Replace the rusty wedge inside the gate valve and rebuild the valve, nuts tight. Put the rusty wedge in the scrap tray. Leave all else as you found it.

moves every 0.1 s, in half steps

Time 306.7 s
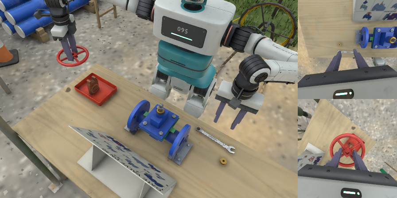C551 R415667443500600500512500599045e422621515 L571667355500600500411500546050e641622378

L514556520500392500500
L512556520500390500500e526512514
L512556522500390500500
L512552520500390500500
L514554520500390502500
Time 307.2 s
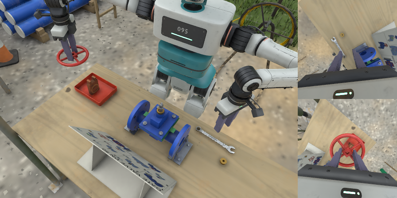C551 R415667443500600500512500599045e422621515 L575684361501600500421500439042e647627381

L512554520500390502500
L512554520500390500500
L512554520500390500500e518510512
L514554520500390502500
L514554520500390502500
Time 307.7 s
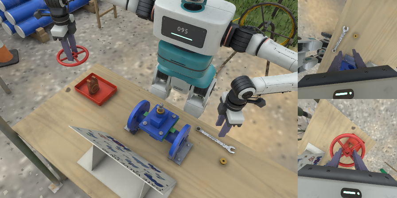C551 R415667443500600500512500599045e422621515 L578697366500600500502500400042e652631384

L512556520500390500500
L512554520500390500500
L512554520500390500500
L512554520500390500500e510512508
L512554520500390500500e510508508
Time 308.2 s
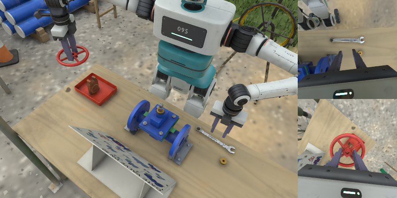C551 R415667443500600500512500599045e422621515 L582714372500600500592500461042e655636386

L512554520500390502500e508512508
L512554520500392500500e508512506
L514554522500392500500
L514554520500390500500
L512548518500398500500
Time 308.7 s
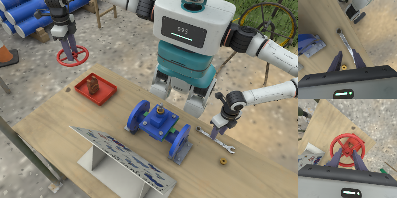C551 R415667443500600500512500599045e422621515 L586729378500600500581500559042e657640388

L506530510500438500500
L502510504500478500500
hold
hold
L500520504
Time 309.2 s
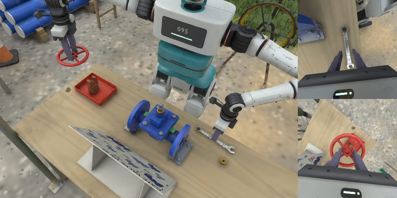C551 R415667443500600500512500599045e422621515 L586733379500600500561500579042e657641388

L500540506
L500542504
L500532502
L500516502
L500504500500500500460
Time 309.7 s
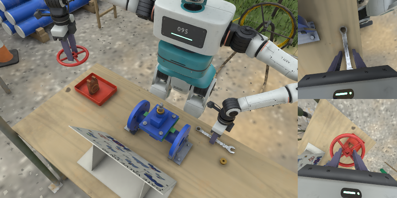C551 R415667443500600500512500599045e422621515 L586742380500600500561500579042e654643386

L500500500500500500460
L500500500500500500460
L500500500500500500461
hold
hold
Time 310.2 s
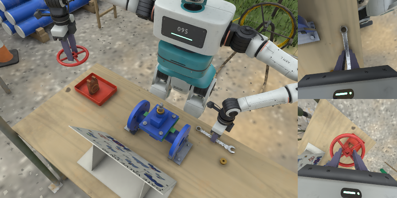C551 R415667443500600500512500599045e422621515 L586742380500600501561499579017e654643386

L500494500
L498468500498502500500
L492438496500510502500
L472416490502536504500e498474496
L452406485502564504500e480470478
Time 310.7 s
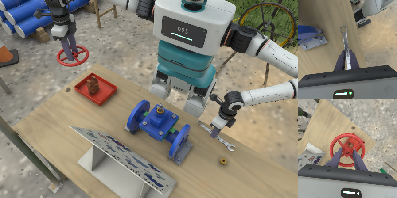C551 R415667443500600500512500599045e422621515 L582727378498600501575501566017e656640387

L438406479504584504500e461470467
L432410477506594504500e447468459
L430410477506598504500e437464457
L430412477508598504500e425462457
L430416477508600502500
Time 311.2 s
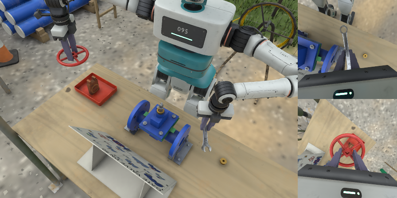C551 R415667443500600500512500599045e422621515 L563702372500600509598502482017e640631376

L428422475508604500500
L428434475506606498500
L428444473506606498500
L430458471506604496500
L430468471506604494500e390480492
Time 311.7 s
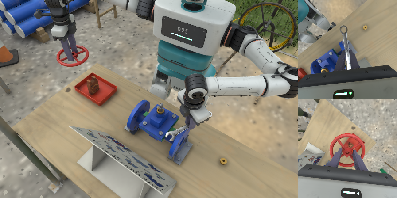C551 R415667443500600500512500599045e422621515 L543687365514598511538504408017e612624368

L429472469504606494500e392482500
L427474467502608494500e396470512
L427478465500606494500e406466520
L425478463498606494500e416476523
L423480463496606494500
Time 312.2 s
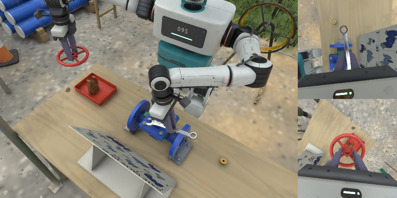C551 R415667443500600500512500599045e422621515 L525681357524597495451507413017e584617371

L423488463494606494500
L423506463494604496500
L429526467494594496500
L452552479494564498500
L478572488496530500500
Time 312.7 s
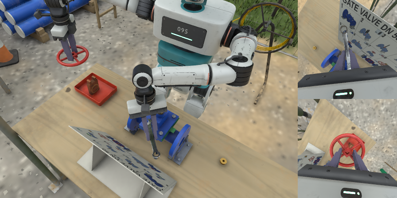C551 R415667443500600500512500599045e422621515 L506687349514595472402509482017e572620375

L494566496498510502500
L500544498
L500520500
hold
hold
hold
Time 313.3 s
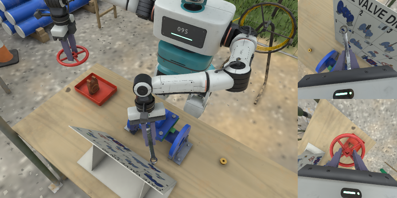C551 R415667443500600500512500599045e422621515 L505696348512595471402508484017e572625373

L496500500506510500500
L490504502510516500500
L488506510510512504500
L490508518510504504500
L492510522512500504500
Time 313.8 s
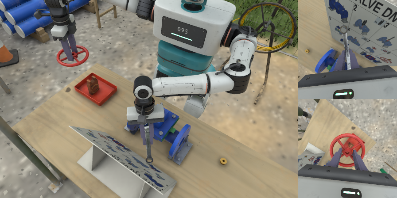C551 R415667443500600500512500599045e422621515 L503697350508597478401507492017e572626373

L494510522512500504500
L496506512
L500504504
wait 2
L502500500
hold
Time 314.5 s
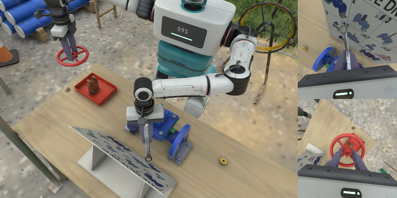C551 R415667443500600500512500599045e422621515 L502699353507598483400505492017e572628373

hold
hold
L480500500500524500500
L458498501500546500500
L452498505498554500500
L452496511496554500500
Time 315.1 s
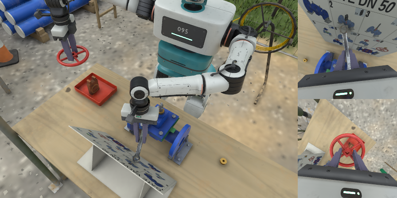C551 R415667443500600500512500599045e422621515 L495699353502598481403506522017e569629374

L452492517492552500500
L452490523490554502500
L452490529492556504500
L453494533496556504500
L455498539502558502500
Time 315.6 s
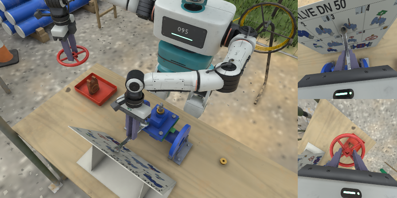C551 R415667443500600500512500599045e422621515 L486698357493597477419508559017e566628376

L457502543506558500500
L461504549510558498500
L463508551512556496500
L473506542510540498500
hold
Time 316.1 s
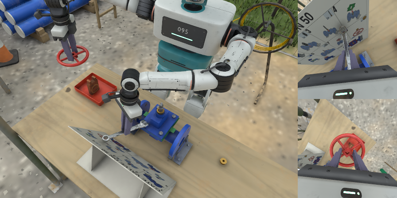C551 R415667443500600500512500599045e422621515 L479699364489598484449508586017e562630378

hold
hold
L496500508506498502500
L504496496506488502500
L500490486498490506500
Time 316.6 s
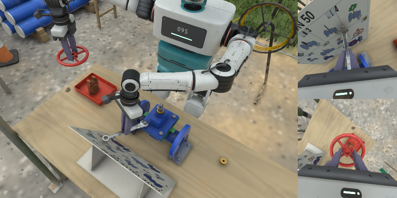C551 R415667444500600500512500599045e422621515 L479699363488598485446506584017e562630377

L492484482490494510500
L486482482486498512500
R502498498 L492482478484494514500
R500498500 L514484470486470510500
L539486461488446506500
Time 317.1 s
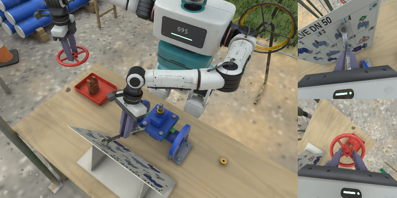C551 R415668443500600500512500599045e422621515 L480694356482594470432510572017e566627375

L553492461494434502500
L559500465502430500500
L564510469512430498500
L566514477516432500500
R502496500 L568508489512432500500
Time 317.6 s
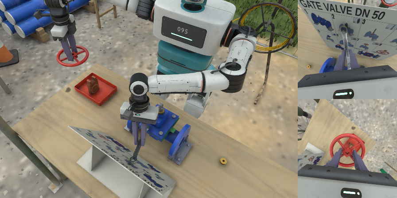C551 R415668443500600500512500599045e422621515 L497696348503596471402508516017e569627374

L566502497504436500500
L540498501500462500500
L514498502500488500500
hold
hold
